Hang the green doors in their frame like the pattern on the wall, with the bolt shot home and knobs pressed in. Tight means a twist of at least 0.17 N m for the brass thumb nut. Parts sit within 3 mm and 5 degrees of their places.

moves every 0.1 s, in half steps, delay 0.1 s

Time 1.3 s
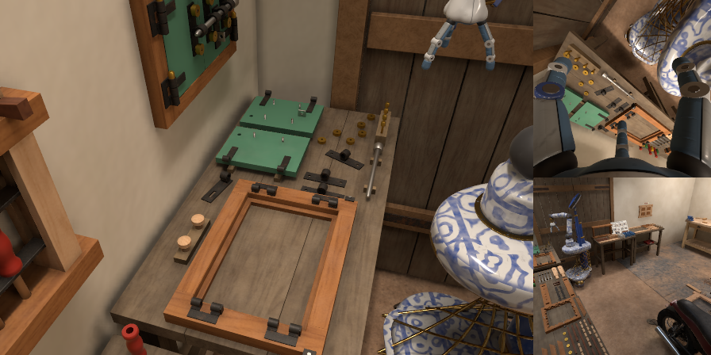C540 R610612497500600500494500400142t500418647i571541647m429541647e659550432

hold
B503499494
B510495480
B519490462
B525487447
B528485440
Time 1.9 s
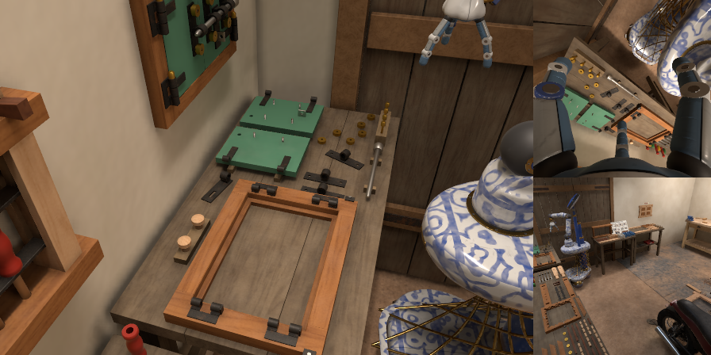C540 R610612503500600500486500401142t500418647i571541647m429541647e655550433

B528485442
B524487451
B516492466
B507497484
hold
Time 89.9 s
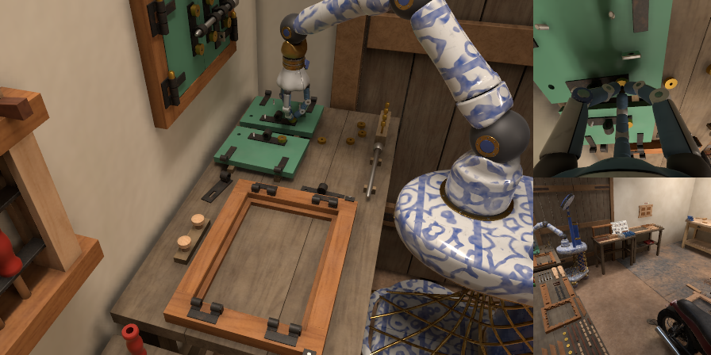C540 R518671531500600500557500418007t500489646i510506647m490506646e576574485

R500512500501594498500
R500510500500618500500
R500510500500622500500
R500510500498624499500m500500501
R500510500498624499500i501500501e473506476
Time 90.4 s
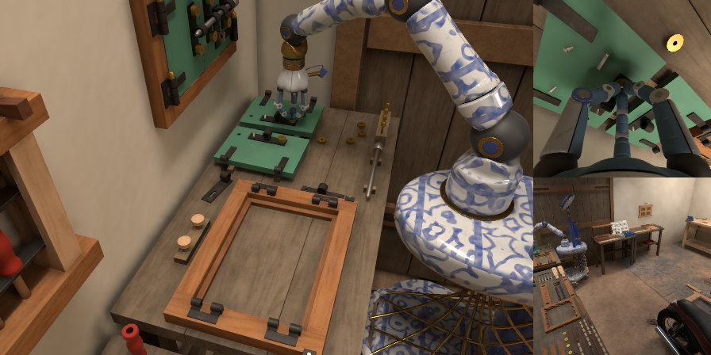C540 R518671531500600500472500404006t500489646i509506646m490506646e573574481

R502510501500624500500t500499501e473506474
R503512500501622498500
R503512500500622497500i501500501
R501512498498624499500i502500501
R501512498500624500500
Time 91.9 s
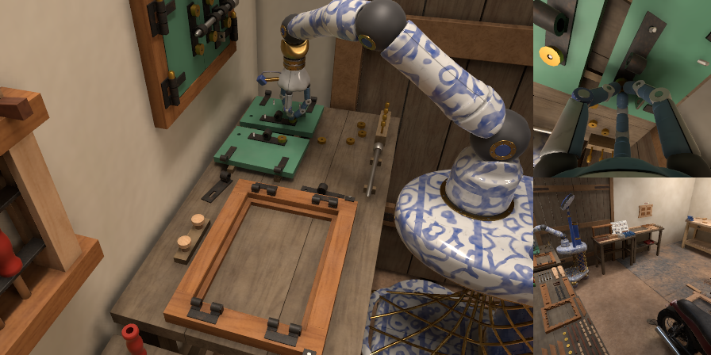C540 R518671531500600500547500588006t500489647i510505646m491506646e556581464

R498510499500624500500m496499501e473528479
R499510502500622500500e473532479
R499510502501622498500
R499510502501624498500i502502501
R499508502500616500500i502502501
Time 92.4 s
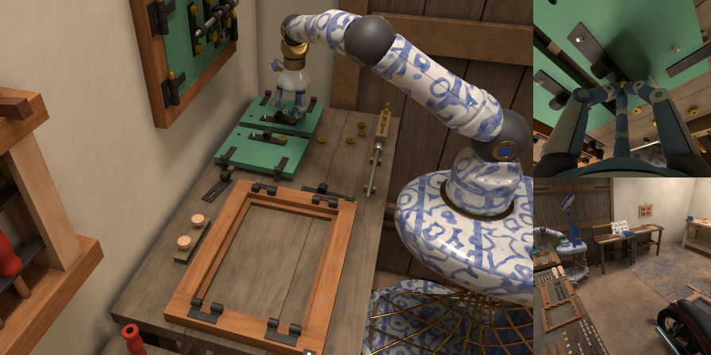C540 R518671531500600500599500486006t500489646i509506646m490505646e550588458

R499502502500574500500t500497501
R499494502501520498500
R500494500501456498500m498500501
R501496498500406500500t500501500i500499500m500501500
R502498501498384499500t500502499m502501499e515480513
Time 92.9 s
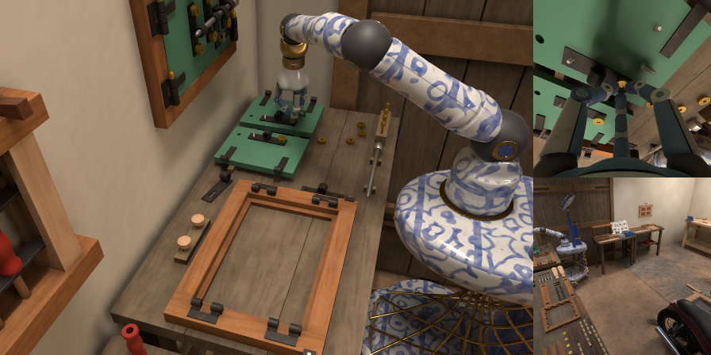C540 R518670531500600500597500477011t500486647i511507647m488505647e549589458

R500498500500380500500i499499499
R500500500500378500500
R500500500499378502500m501500500
R500500500498378499500e517484517
R500498500500380500500
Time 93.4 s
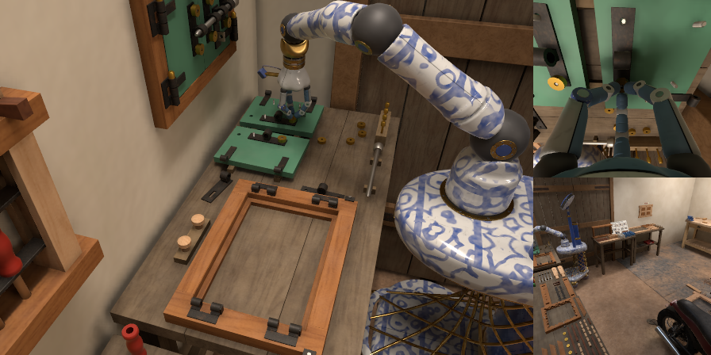C540 R518670531500600500564500577008t500488646i510506646m490506647e554583462

R498498499500380500500
R500500500499380502500
R500500500498378499500
R500500500498378499500
R500500500500378500500e517490517
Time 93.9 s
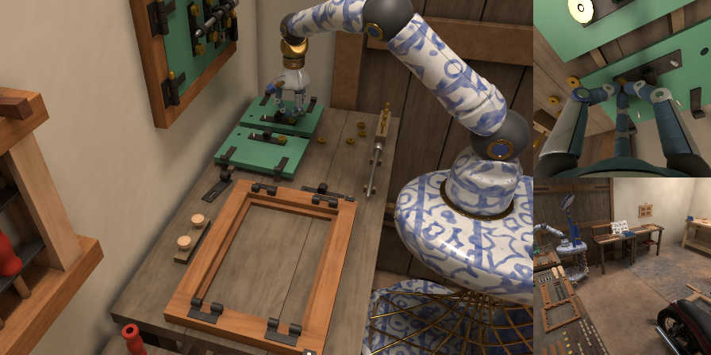C540 R518670531500600500459500591007t500488646i510506646m490506647e560578467

R500500500499380502500
R500500500500380500500
R500500500500380500500
R501498498498378499500
R500500500498378499500
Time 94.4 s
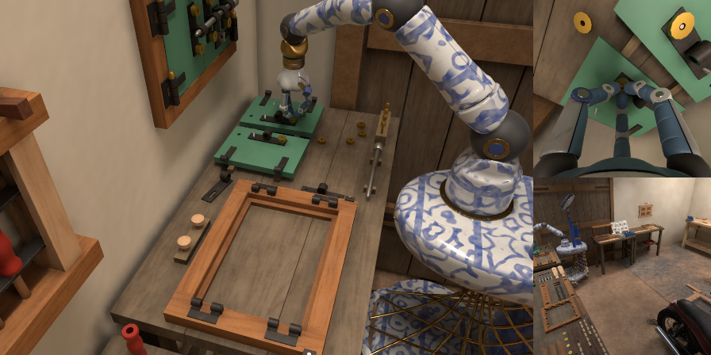C540 R518670531500600500400500503007t500488646i510506646m490506647e565575473

R500500500499380502500
R500500500499380502500e517494517
R500498500500380500500
R498500499500378500500
R500500500500378500500
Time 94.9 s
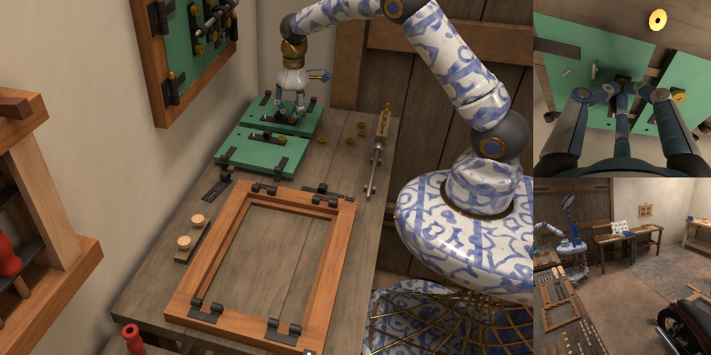C540 R518670531500600500453500412007t500488646i510506646m490506647e570574478

R501500498500380500500
R500500500500380500500
R500500500499386502500
R500500500499428502500
R500500500500474500500
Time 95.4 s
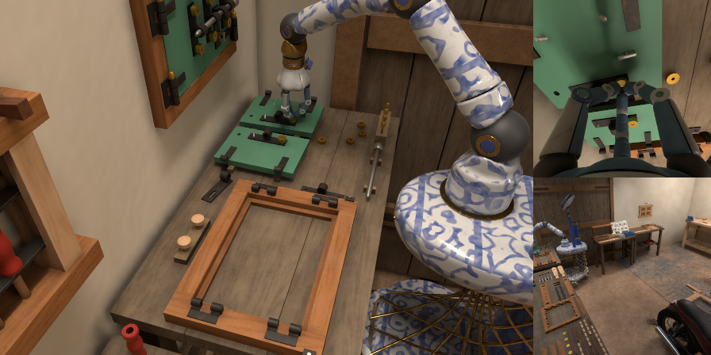C540 R518670531500600500553500415007t500488646i510506646m490506647e576574484

hold
hold
R501508498
R501514498500508500500
R500512500500550500500
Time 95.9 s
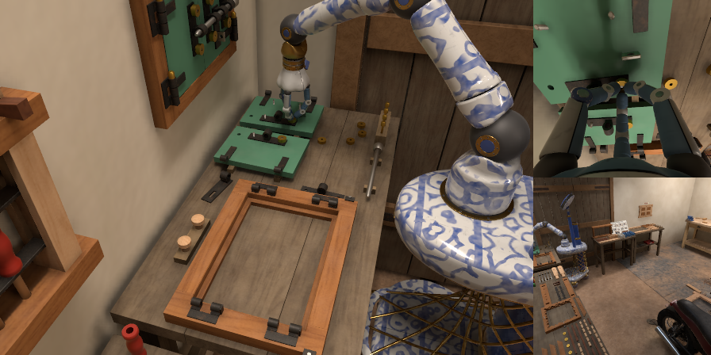C540 R518671531500600500556500417007t500488646i510506646m491506646e576574485

R502510501500594500500e477504480
R502510501498618499500i500500501
R502510501500622497500t500503499i497498499m503498499
R502510501501624498500t500507497i493496496m508495496
R502510501501624498500t500508496i492496495m509495495
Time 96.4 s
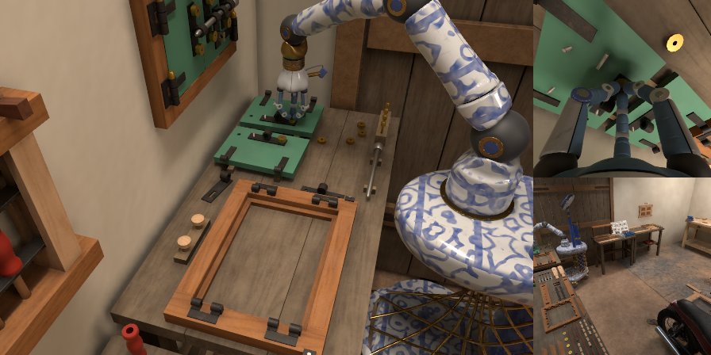C540 R518671531500600500472500404006t500488647i509505646m491506646e572574481

R500508500500622500500i493496496m507495496
R500506497500622500500t500506497
R498506496500624500500t500506497i493497496m506496496
R497506497498624499500e473512474
R497506497500622500500
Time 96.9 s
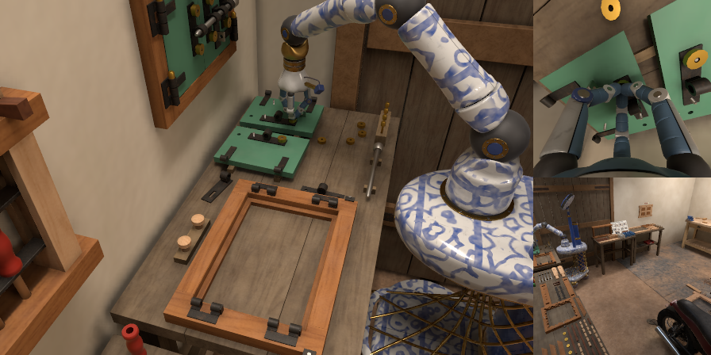C540 R518672531500600501401500484000t500490645i507502644m494503644e567575475

R497506497500622500500m507497496
R497506500500624500500t500507497i492497496m508496496
R497506500500624500500t500507496
R497506500502622501500
R497506500502622501500t500507497
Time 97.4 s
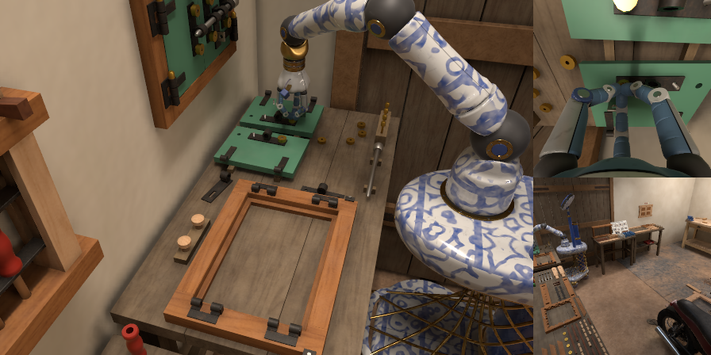C540 R518672531500600500451500587000t500490645i507502644m495502644e560578468

R496504502502624501500m507497496e474520475
R497504503500624500500
R497506503501622498500t500507497i493498497m506497497
R500506503503622500500t500505497i494499497m505498497
R499506504503624500500t500504498i496500498m504499498
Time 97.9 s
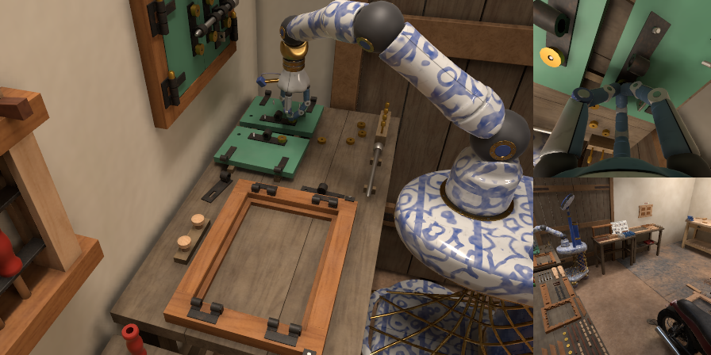C540 R518672530500600499547500588000t500490645i507502644m495502644e555582464

R502506504501624498500m503499498
R502504504501624498500e475528481
R502504504501622498500t500506497i494499497m505498497
R502506504501622498500t500507497i493498497m506497497
R503504503501616498500i493498496m507497496
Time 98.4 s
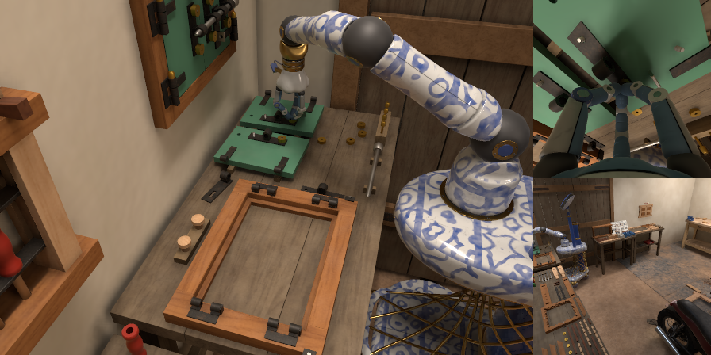C540 R518672531500600499599500486000t500490645i507502644m494502644e549589459

R504496501501574498500t500507497i492497496
R503488500501522498500i493498496
R502488501500458500500t500498501i504504503m496503503e504492501
R500494500500406500500e512484508
R500500500500382500500
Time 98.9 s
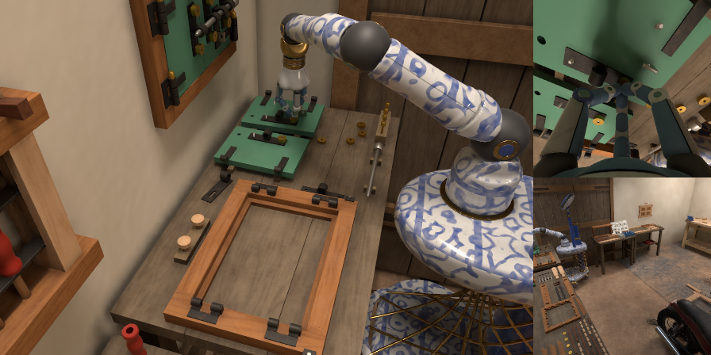C540 R518670531500600500597500477002t500490646i508504645m493504645e549589458

R500500500500380500500
R500500500500380500500m499501500
R498500499500378500500
R500498500500378500500e517482514
R500498500498378499500
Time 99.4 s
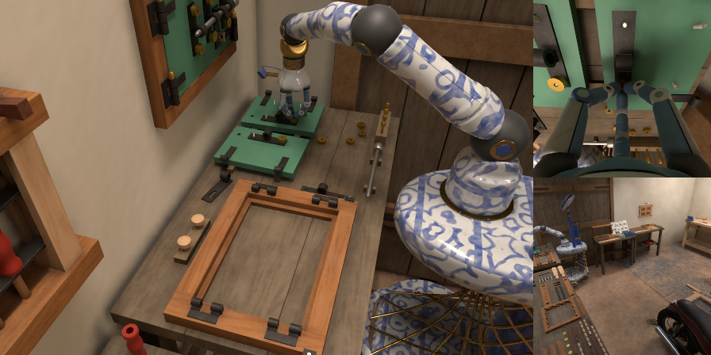C540 R518670531500600501564500577007t500489646i510506647m490506646e554583462

R500500500498380499500
R500500500499380502500
R500500500499378502500
R501500498500378500500
R500500500500380500500e517490517
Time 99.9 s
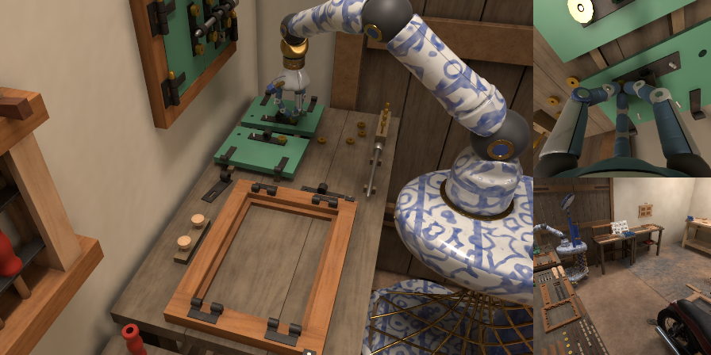C540 R518670531500600500459500591007t500489646i510506647m490506646e559579467

R500500500498380499500
R500500500498378499500
R500498500500378500500
R500498500499380502500
R500500500499380502500
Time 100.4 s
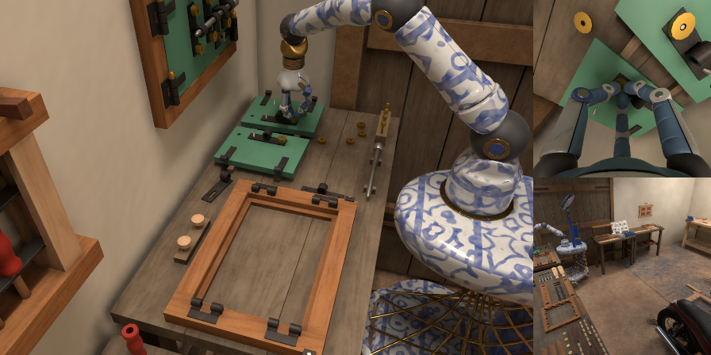C540 R518670531500600500400500503007t500489646i510506647m490506646e565576472

R500500500500380500500
R500500497500378500500e515496516
R500500497500378500500
R500500500500380500500
R502498501500380500500
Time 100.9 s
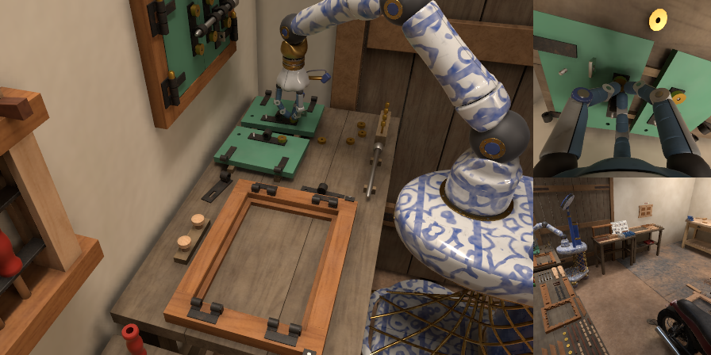C540 R518670531500600500453500412007t500489646i510506647m490506646e570574478

R500500500500378500500
R498500499500378500500
R500500500498388499500
R500500500498430499500
R500500500499474502500
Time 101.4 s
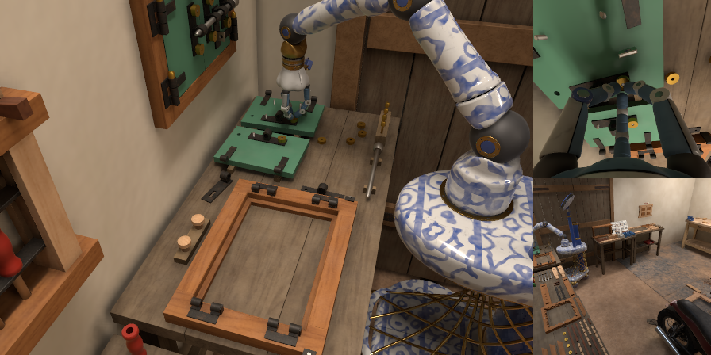C540 R518670531501600500553500415007t500489646i510506647m490506646e575574484

hold
hold
R500508500
R500516500500508500500
R500512500500550500500e484502488
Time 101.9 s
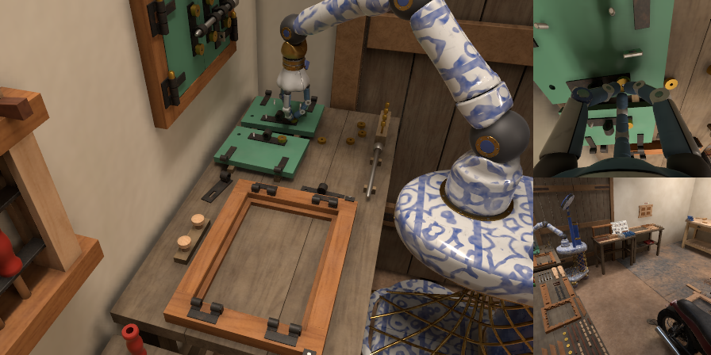C540 R518671531500600500557500418007t500489646i510506646m490506646e576574485

R498510499500594500500
R498508499501616498500
R498508499500622500500t500501500
R500508497500624500500i502502502
R500508497500624500500t500502500
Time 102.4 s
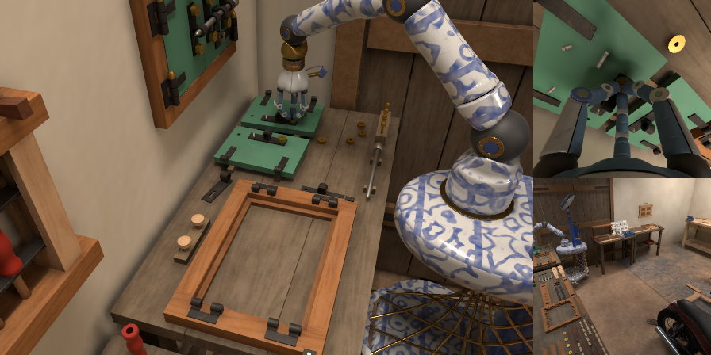C540 R518671531500600501472500404007t500487647i509504645m490506646e572574480

R501508496498624499500i502503503
R501508496497624500500t500503499i503504503
R500510494500622500500e474510475
R498510496500622500500t500503499i505504503e471512472
R498508496498624499500t500503499i506504503
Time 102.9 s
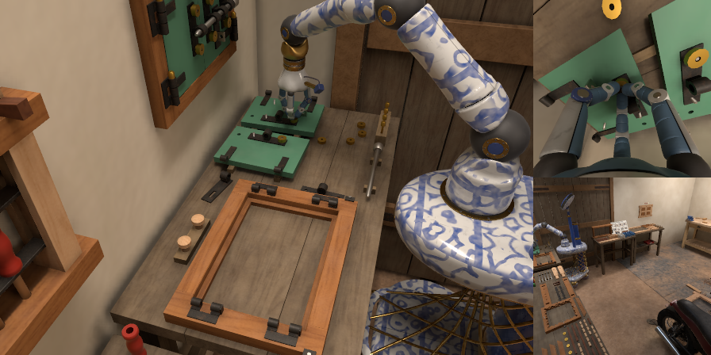C540 R518671531500600501400500494006t500487647i507505645m489506647e565576473

R498508496499624502500t500504499i507504504
R498508496500622500500i508504504
R497508495500624500500
R495508496500624500500i509504504m502498500
R497508497500624500500i509505504m502497499e473520476
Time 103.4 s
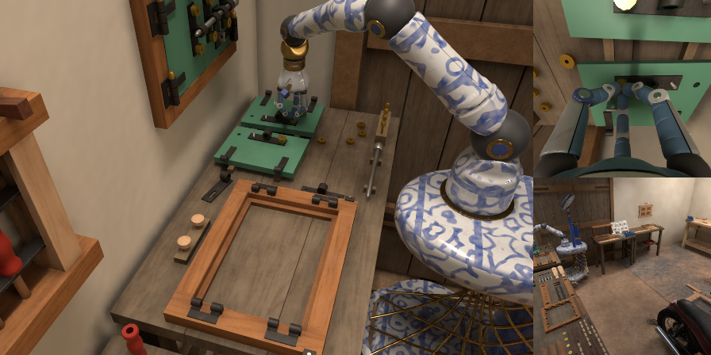C540 R518671531500600500442500581006t500489647i507504646m489509647e561578469

R498510499500622500500i509506504m502495499e473522476
R498510499500622500500i509506504m502493498e476522479
R498508499500624500500i509507505m502492498e477522480
R498508499500624500500e477524480
R498510499500624500500t500501499i507509505m502491498
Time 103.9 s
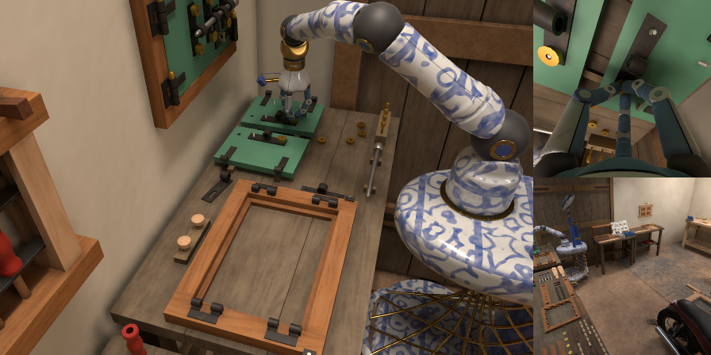C540 R518671531500600500547500588008t500490647i511502646m490511648e555582463

R498510499500624500500t500499499m503490497
R498510499500624500500m503489496
R500510500500624500500t500499500m503488496
R500510500500624500500t500499501i504514504m503488496e478530483
R500508500500616500500t500499501i503515504e478530486
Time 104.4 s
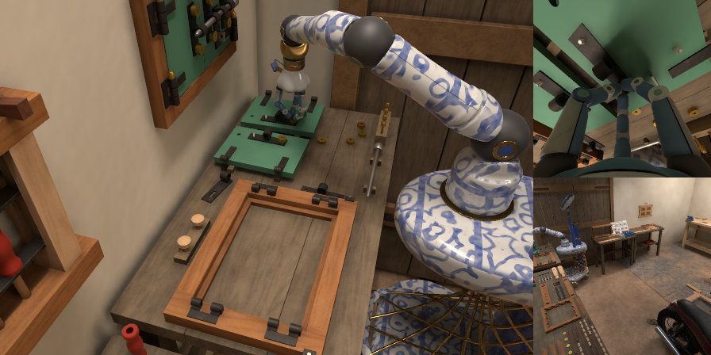C540 R518671531500600500599500486009t500489646i513500646m487505647e549589458

R500502500500574500500i503516505m506491496
R502494501i504514504
R502494501i503514503
Rm501501500
Ri497496498m498504501
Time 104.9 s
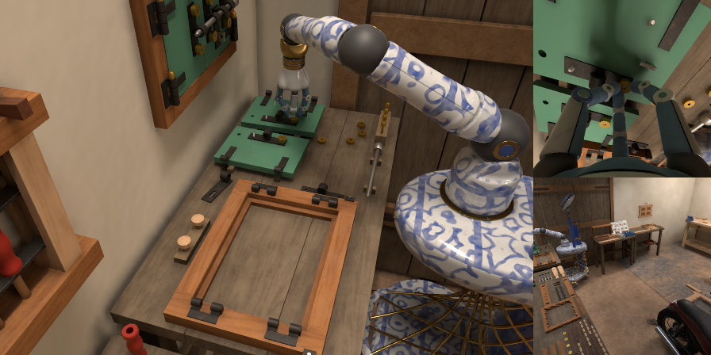C540 R518670531500600500589500455012t500488647i515515650m491498645e548591457

Ri496490497m498505501
R501494498t500497500i498491497m497507501
R501470496500496500500t500492500i504499498m493508501
R502448489497486500500t500488500i509504499m490508501
R506452471497462500500
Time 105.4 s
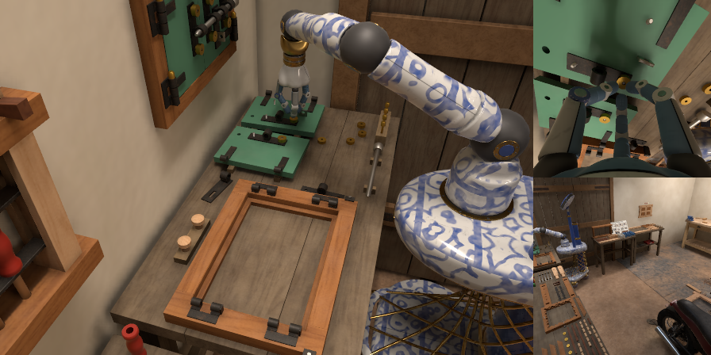C540 R518666530500600500590500457016t500483647i514508646m486507646e548589456

R512468455496438502500
R516484445496426502500m498502500
R516496442495424503500e528458468
R516500442496424505500e529462470
R514500444496424505500
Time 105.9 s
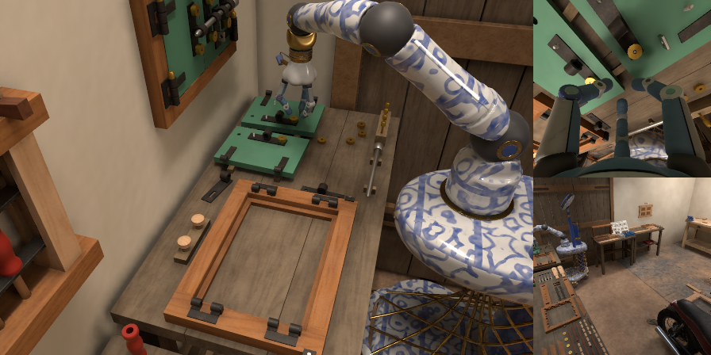C540 R521661517498600497599502515032t500476647i521512646m480512647e555578449

R516498445496424505500
R516500445496424505500
R516500442495424506500
R516498442496424507500
R514498444498424509500
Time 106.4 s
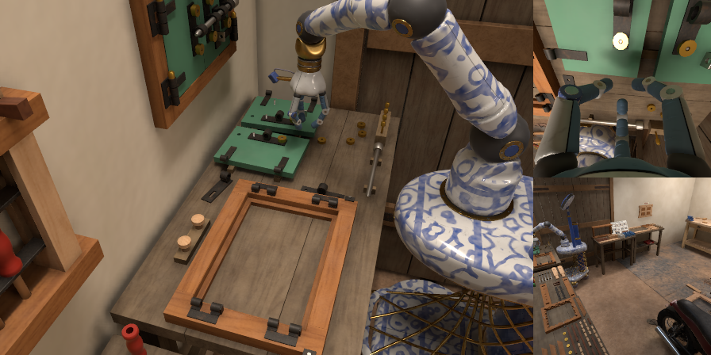C540 R525661502497600492566508575032t500476647i521512646m480512647e566567444

R514500444498424509500
R514500444498424509500
R516500445498424509500
R517498443498424509500e538478496
R514498444496424510500
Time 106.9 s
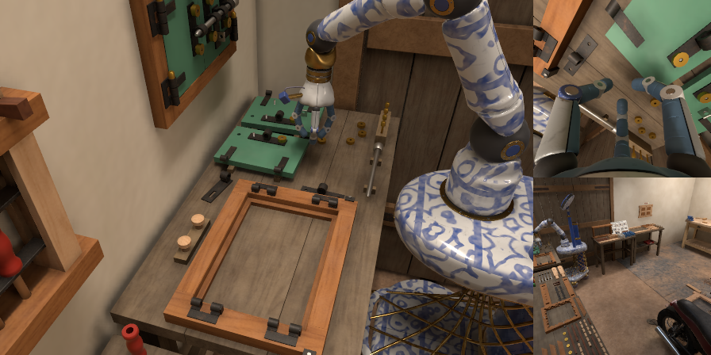C540 R529661487495599488500512599032t500476647i521512646m480512647e579558443

R514500444498426511500
R516500445499426513500
R516498445499424513500
R514500444498424514500
R514504444498426514500
